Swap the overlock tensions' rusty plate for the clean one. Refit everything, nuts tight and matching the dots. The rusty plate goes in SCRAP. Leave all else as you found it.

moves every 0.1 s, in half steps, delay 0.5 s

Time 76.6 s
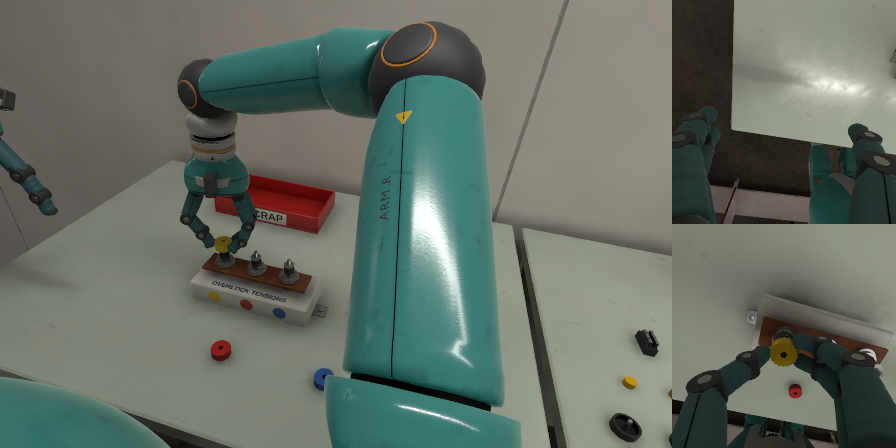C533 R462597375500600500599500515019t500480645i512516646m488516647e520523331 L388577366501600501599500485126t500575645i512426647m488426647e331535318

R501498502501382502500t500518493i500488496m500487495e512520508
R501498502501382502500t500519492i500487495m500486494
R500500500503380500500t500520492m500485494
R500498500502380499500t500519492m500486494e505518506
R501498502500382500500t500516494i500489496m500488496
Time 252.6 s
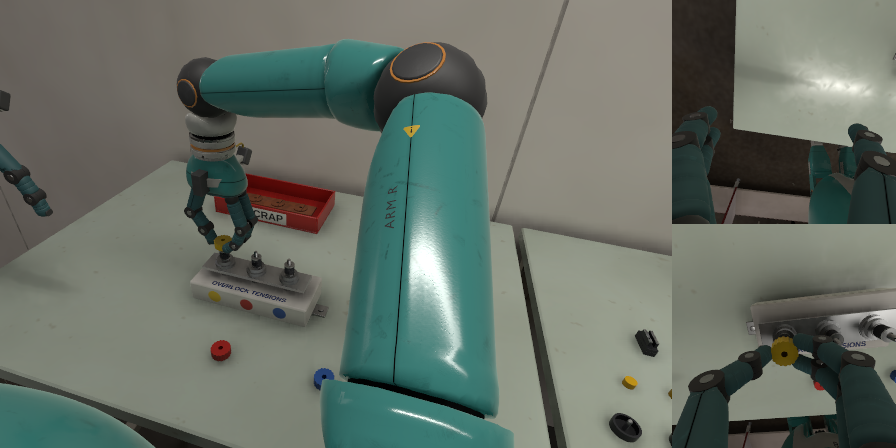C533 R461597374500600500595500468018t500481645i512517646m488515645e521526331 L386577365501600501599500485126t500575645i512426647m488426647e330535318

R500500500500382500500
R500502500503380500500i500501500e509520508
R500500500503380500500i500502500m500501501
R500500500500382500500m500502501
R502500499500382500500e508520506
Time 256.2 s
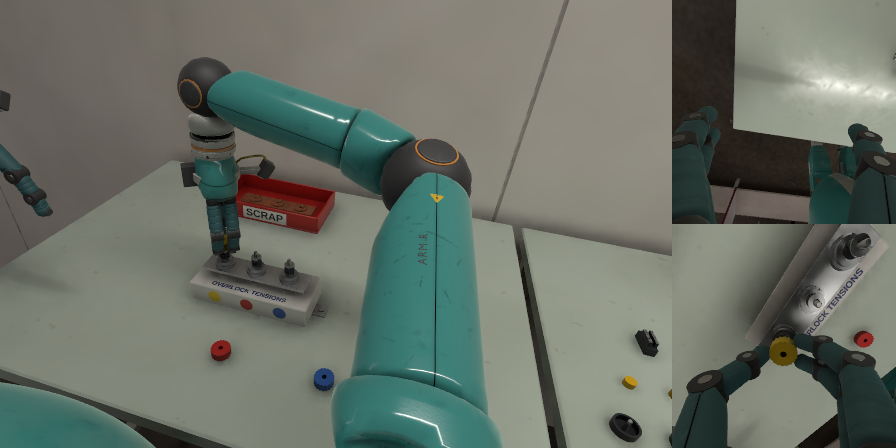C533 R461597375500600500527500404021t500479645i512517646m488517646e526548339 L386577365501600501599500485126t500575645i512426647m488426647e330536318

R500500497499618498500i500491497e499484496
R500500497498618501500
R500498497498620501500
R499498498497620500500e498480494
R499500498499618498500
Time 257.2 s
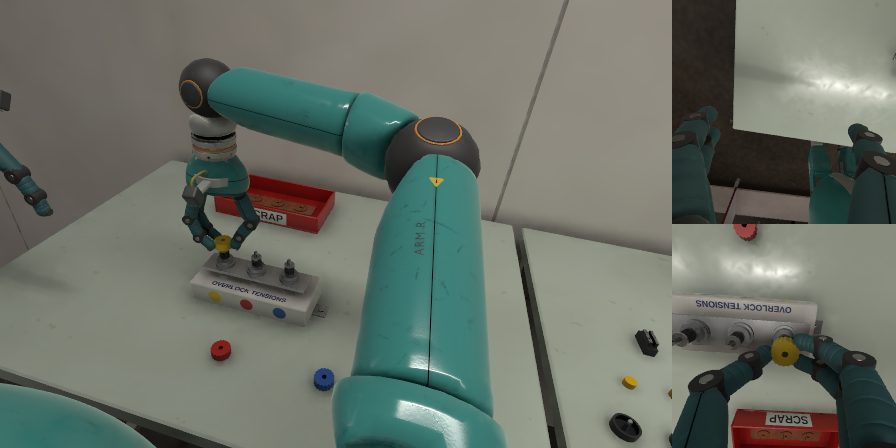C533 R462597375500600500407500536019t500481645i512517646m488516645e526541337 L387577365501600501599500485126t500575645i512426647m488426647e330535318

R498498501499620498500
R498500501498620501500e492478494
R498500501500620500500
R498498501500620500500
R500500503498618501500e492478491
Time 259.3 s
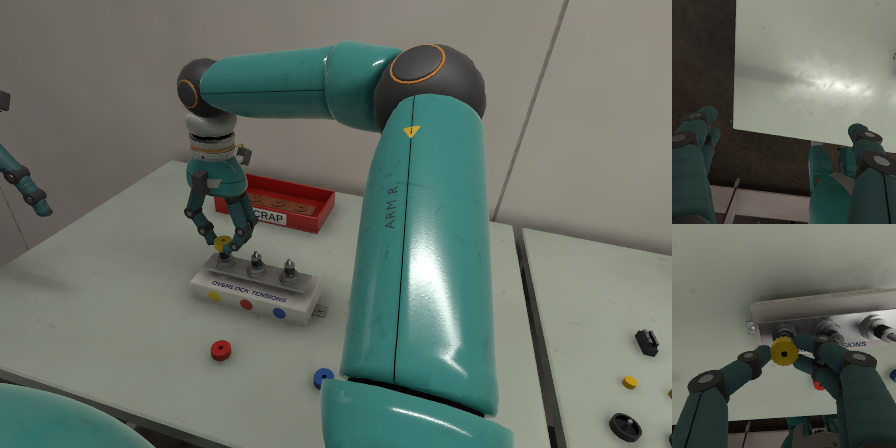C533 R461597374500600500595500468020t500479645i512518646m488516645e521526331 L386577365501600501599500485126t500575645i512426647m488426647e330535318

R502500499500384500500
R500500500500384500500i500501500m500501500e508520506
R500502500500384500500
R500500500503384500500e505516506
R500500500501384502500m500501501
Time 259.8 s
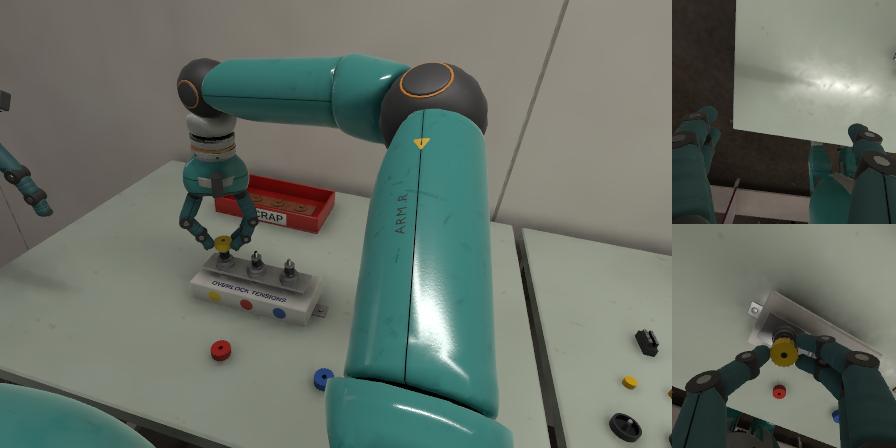C533 R461597375500600501592500538024t500478645i512520646m488518645e523530333 L386577365501600501599500485126t500575645i512426647m488426647e330535318

R500500500500384500500i500501500m500502501
R500502500502384499500e502518506
R500500500503384500500t500499500
R500500500500384500500e501514504
R500500500500384500500
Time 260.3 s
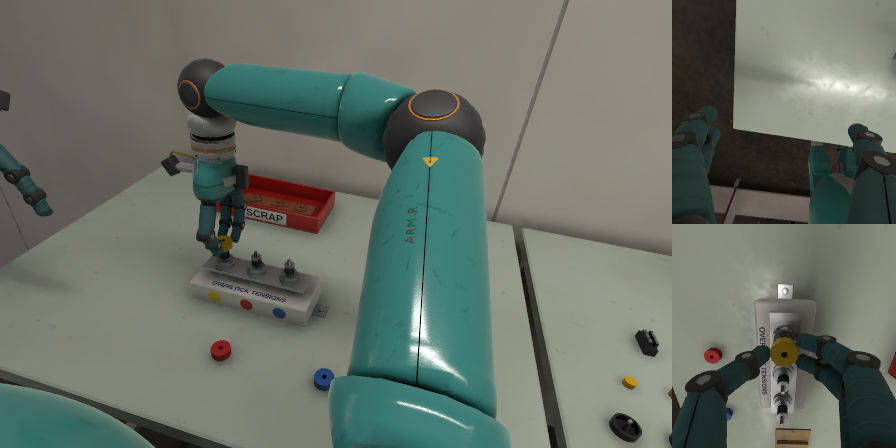C533 R461597374500600500497500600025t500478645i512521646m488519645e525537335 L386577365501600501599500485126t500575645i512426647m488426647e330535318

R497500500500384500500m500501500e500512503
R500500500502384499500
R500498500503384500500
R500500500501384502500e503512503
R500502500500384500500
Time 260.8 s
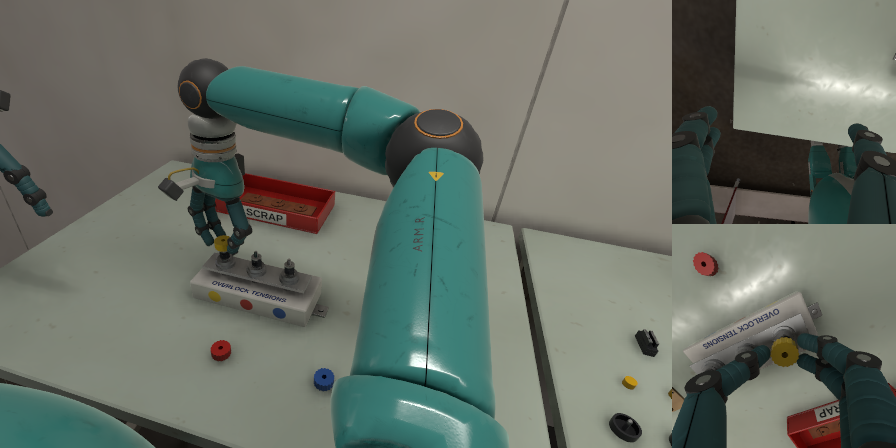C533 R462597374500600500415500553026t500477645i512521646m488521646e526541337 L387577365501600501599500485126t500575645i512426647m488426647e330535318

R500500500502384499500
R500500500500384500500e500512503
R500500500500384500500
R500500500501384502500e501508502
R500502500501384502500
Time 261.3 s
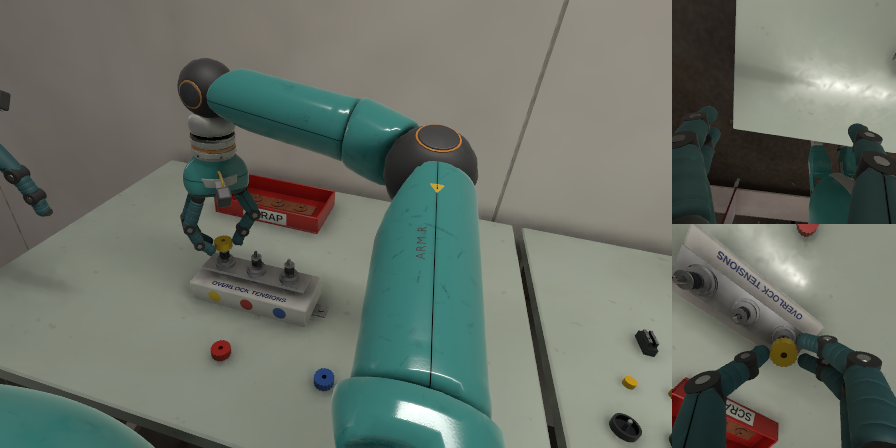C533 R461597374500600500414500449027t500477645i512521646m488521646e526545338 L387577365501600501599500485126t500575645i512426647m488426647e330536318

R500500500503384500500
R500500500502392499500e500504500
R500500500500432500500
R500500500500476500500
hold
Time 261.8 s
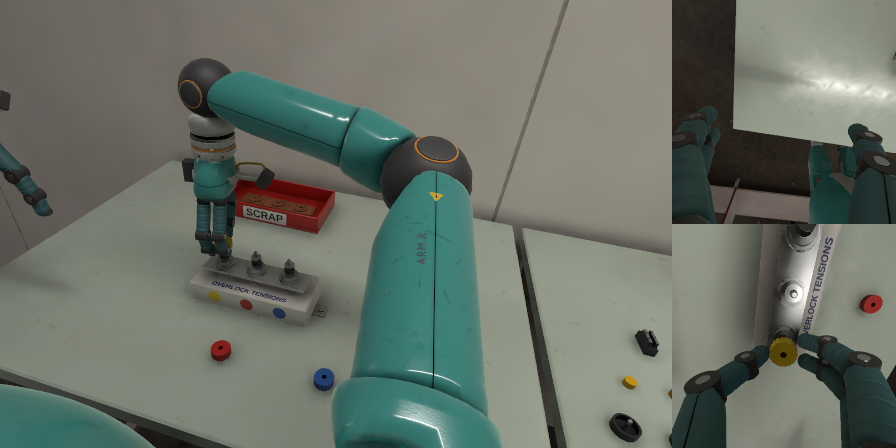C533 R462597375500600500516500401027t500477645i512521646m488521646e526549339 L386577365501600501599500485126t500575645i512426647m488426647e330536318

hold
R500500500500502500500t500505500i500496500m500496500
R500500500500506500500
R500500500500518500500t500505500i500496500m500496500
R500500500500536500500t500501499i500500499m500500499
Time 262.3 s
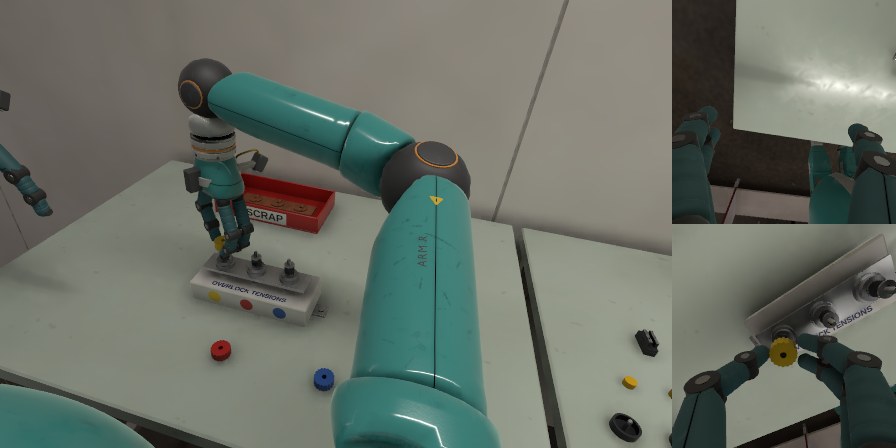C533 R462597375500600500572500430027t500477645i512521646m488521646e526550339 L386577365501600501599500485126t500575645i512426647m488426647e330536318

R502500499500570500500t500505498i500498499m500498499
R502500499500600500500t500510496i500494498m500495498
R502500499497612500500t500514495i500492498m500492498e502484496
R502500499497616500500t500513495
R502500499499616498500t500513495i500492497
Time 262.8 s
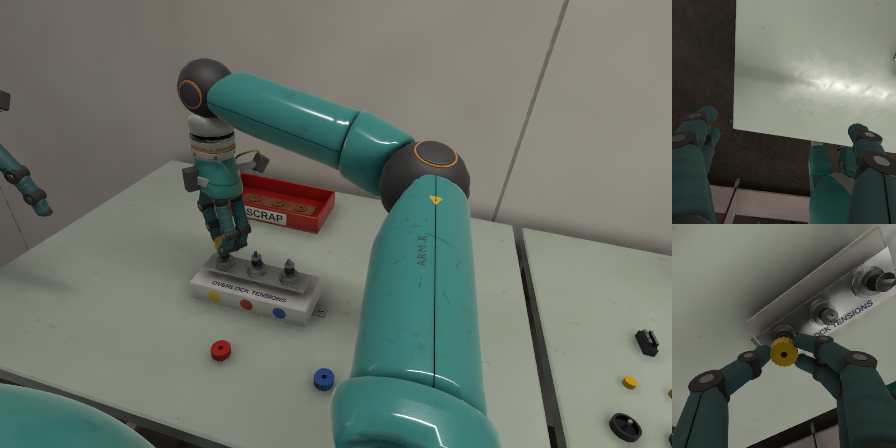C533 R461597375500600500561500420021t500480646i512518646m488518646e526550339 L386577365501600501599500485126t500575645i512426647m488426647e330536318

R502500499500616500500
R500500497500616500500e503484495
R500500497497616500500m500494498
R500498497497616500500
R499500498499616498500e499486496
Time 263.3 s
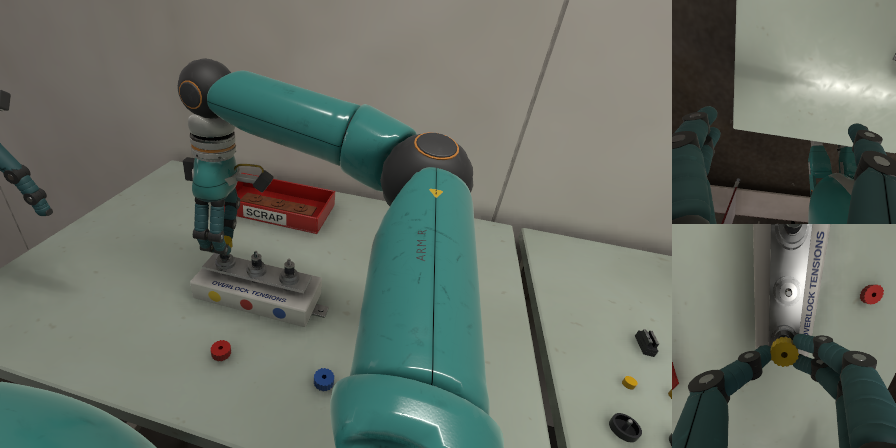C533 R461597375500600500464500407018t500481645i512517646m488515645e526547338 L386577365501600501599500485126t500575645i512426647m488426647e330535318

R499500498500616500500
R499498498500616500500t500510497i500493498m500495499e502482493
R499500498498616501500t500508498i500495499m500497499
R499500498497616500500t500509497i500493498m500496498e498482494
R499500498498616501500t500508497i500494498
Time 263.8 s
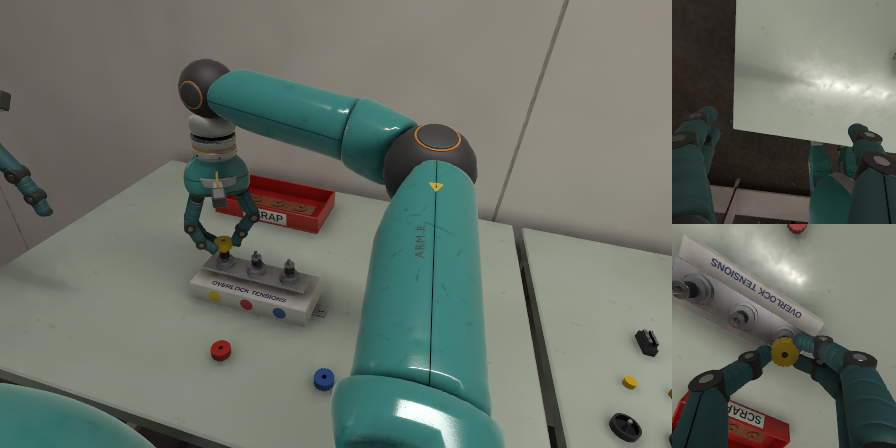C533 R462597375500600500401500489018t500481645i512517646m488516645e526544338 L387577365501600501599500485126t500575645i512426647m488426647e330535318

R500500500500618500500t500509497i500493498
R498500501499616498500t500508497i500494498m500496499e496482493
R498500501499616498500
R498500501500616500500e495476491
R500500500500616500500
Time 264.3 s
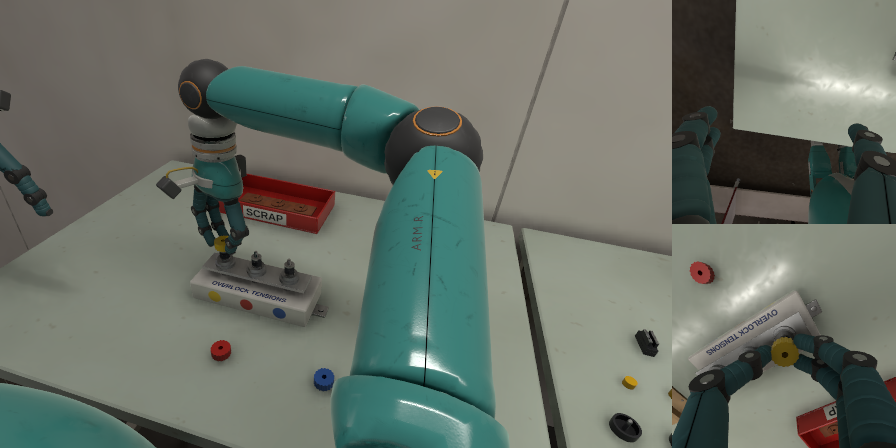C533 R462597374500600500445500583019t500481645i512517646m488516645e526539336 L387577365501600501599500485126t500575645i512426647m488426647e330535318

R500500500498618501500t500509497i500493498m500495499
R501500502498618501500t500508497i500494498m500496499e493480492
R501500502500616500500
R500500500499616498500
R500500500498616501500e488476492
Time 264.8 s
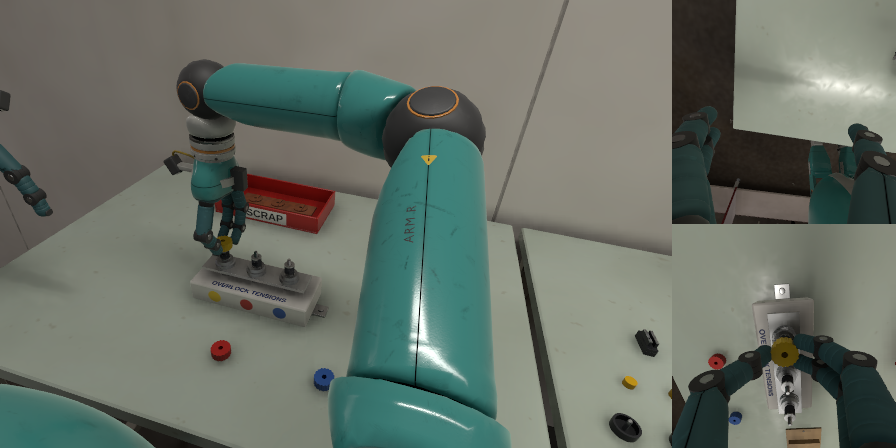C533 R461597374500600500539500592019t500481645i512517646m488516645e524535335 L387577365501600501599500485126t500575645i512426647m488426647e330536318

R501500502500608500500
R500500500500568500500
Rt500509497i500494498
Rt500508497
hold
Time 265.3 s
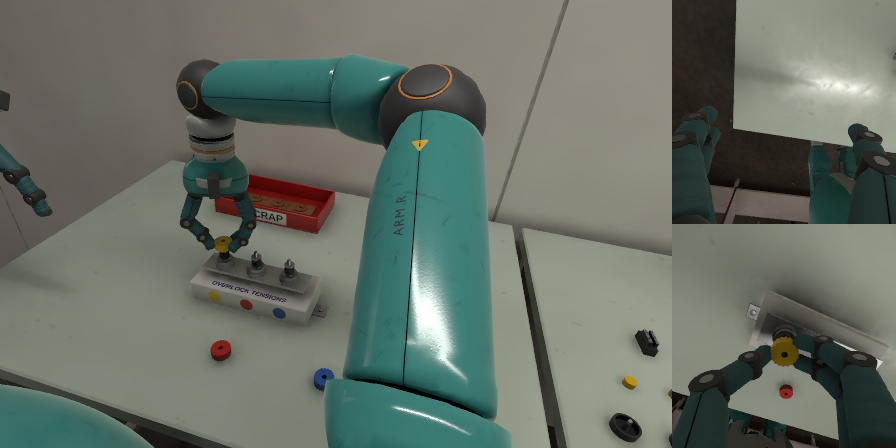C533 R461597374500600500600500507019t500481645i512517646m488516645e523530333 L386577365501600501599500485126t500575645i512426647m488426647e330536318

Rt500506498i500496499m500497499
R501500502500498500500t500502500i500498500m500499500
R501500502500494500500t500499500i500501500m500501500
R500500500500482500500t500498500i500502500m500502500
R500500500500464500500m500502500
R500500500500432500500
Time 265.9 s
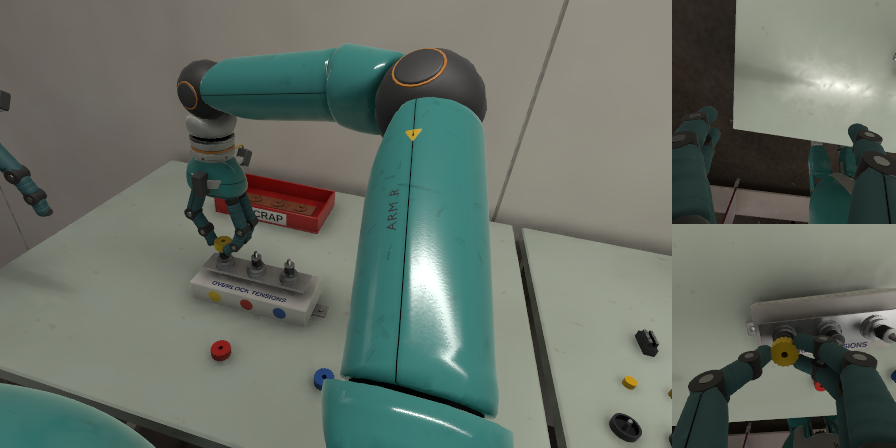C533 R461597374500600500594500467019t500481645i512517646m488516645e521527331 L386577365501600501599500485126t500575645i512426647m488426647e330536318

R500500500500402500500e508516506
R500500500500388500500
R500500500503384500500
R500500500501384502500m500501500e509522508
R502500499500384500500
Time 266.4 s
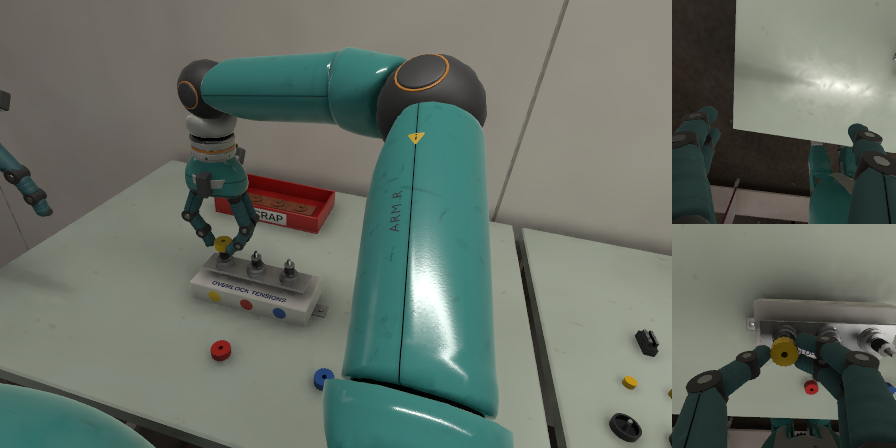C533 R461597374500600500600500497023t500478645i512519646m488518646e522529332 L387577365501600501599500485126t500575645i512426647m488426647e330536318

R500500500502384499500e504514505
R500500500503384500500
R500500500500384500500i500501500m500501500
R500500500500384500500e502518506
R500500500500384500500
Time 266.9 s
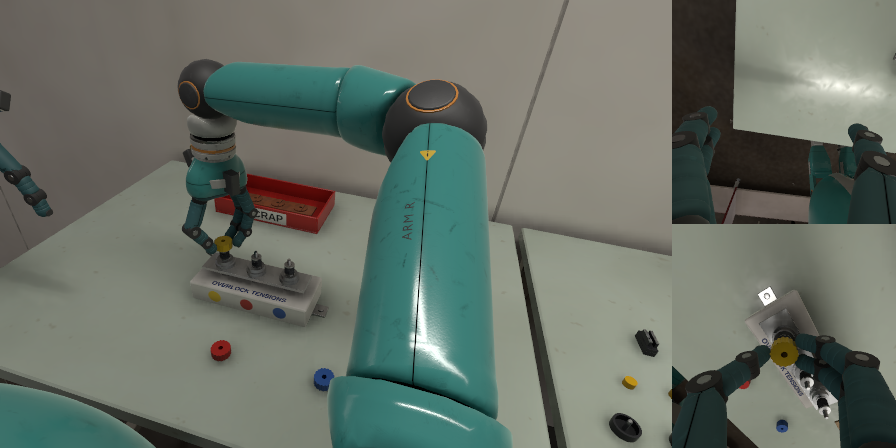C533 R461597374500600500550500587024t500478645i512519646m488519646e524535335 L387577365501600501599500485126t500575645i512426647m488426647e330536318

R500500500501384502500e504514505
R500502500501384502500m500501501
R500500500502384499500t500499500i500501501
R500502500502384499500e498512504
R500500500500384500500i500501500m500501500
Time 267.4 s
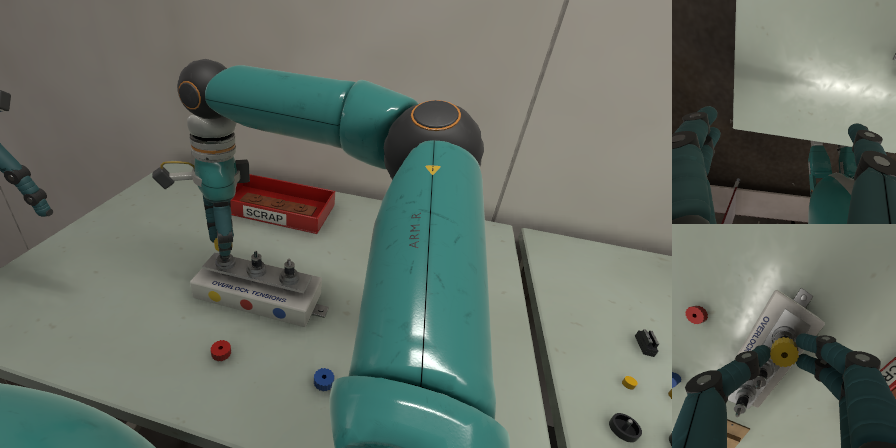C533 R461597374500600500446500584025t500478645i512520646m488520646e526540336 L386577365501600501599500485126t500575645i512426647m488426647e330536318

R500498500501384502500
R500500500501384502500e501514504
R500500500502384499500
R500500500502384499500
R500502500500384500500e501510502
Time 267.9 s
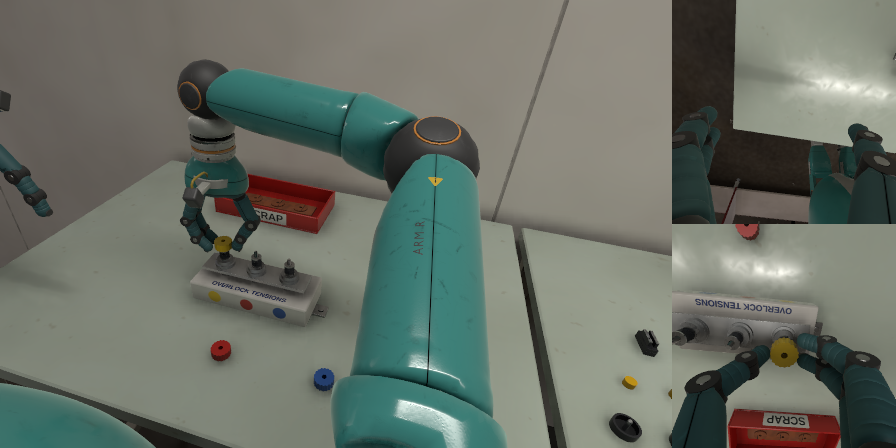C533 R462597374500600500400500490027t500477645i512521647m488521647e526544337 L386577365501600501599500485126t500575645i512426647m488426647e330536318

R500500500501384502500
R499500498501384502500
R499502498502384499500e497510503
R500500500502384499500
R500498500501392502500t500501500
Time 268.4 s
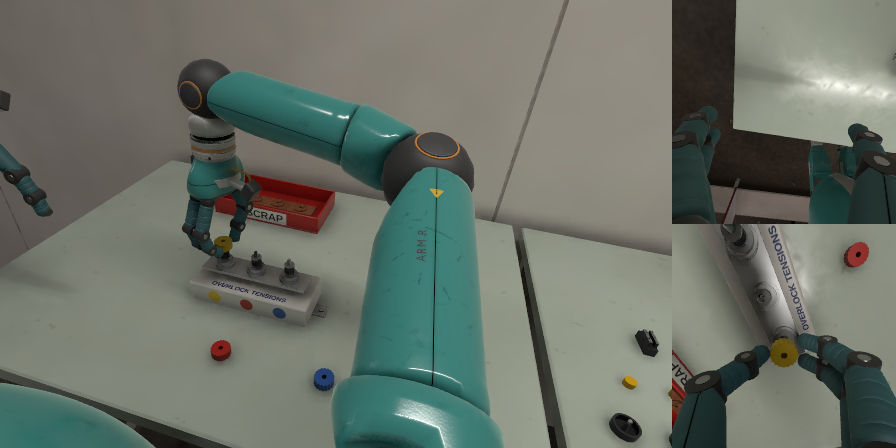C533 R462597375500600500463500407027t500477645i512521646m488522646e526547338 L386577365501600501599500485126t500575645i512426647m488426647e330535318

R500500500501432502500e498502501
R501502502500476500500
hold
R500498500
Rt500504500i500497500m500496500
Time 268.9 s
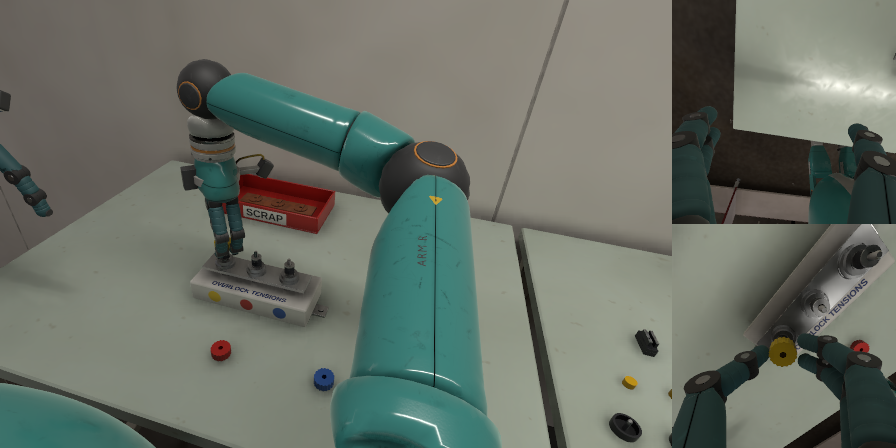C533 R461597374500600500564500423027t500477646i512521646m488522646e526551339 L386577365501600501599500485126t500575645i512426647m488426647e330535318

R500500500500502500500t500505500i500496500m500495500
R500500500500506500500t500501500
R500500500500518500500i500496500m500496500
R502500499500536500500t500509497i500495499m500495498
R502500499500570500500t500519493i500490496m500489496
R500500500499600498500t500524489i500487494m500486494e500490497
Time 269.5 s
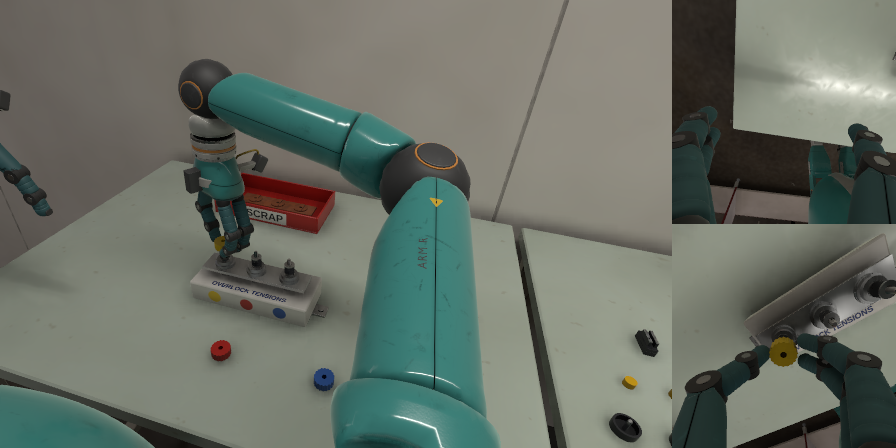C533 R461597375500600500571500430025t500478646i512520646m488520646e526550339 L386577365501600501599500485126t500575645i512426647m488426647e330536318

R500500500499612498500t500521491i500488495m500488495
R502500499499616498500e502486496
R500498497498616501500t500519493m500488496
R500498497498616501500
R500498497497616500500t500518493e499484496
